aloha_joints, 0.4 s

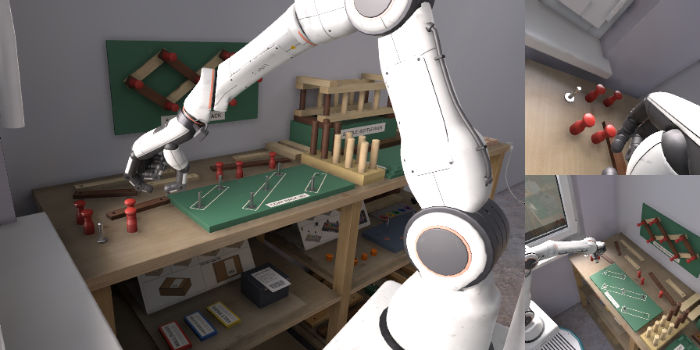R joints 3 19 101 29 35 -84, 709 45 74, 13 -13 -98, 76 65 2, 11, tips 24 43 154, 25 89 156, 9 62 105, -14 57 94, -30 55 84. Torso joints 371. Base. Camera -38 579 444, 59 -74 -34, -77 -63 3
[0.046, 0.325, 1.767, 0.514, 0.609, -1.464, 0.08, 0.024, 0.043, 0.154, 0.025, 0.089, 0.156, 0.009, 0.062, 0.105, -0.014, 0.057, 0.094, -0.030, 0.055, 0.084, 0.371, 0.000, 0.000, 0.000]

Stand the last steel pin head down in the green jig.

[-0.093, 0.401, 1.657, 0.488, 0.698, -1.568, 0.08, 0.024, 0.043, 0.154, 0.025, 0.089, 0.156, 0.009, 0.062, 0.105, -0.014, 0.057, 0.094, -0.030, 0.055, 0.084, 0.371, 0.000, 0.000, 0.000]
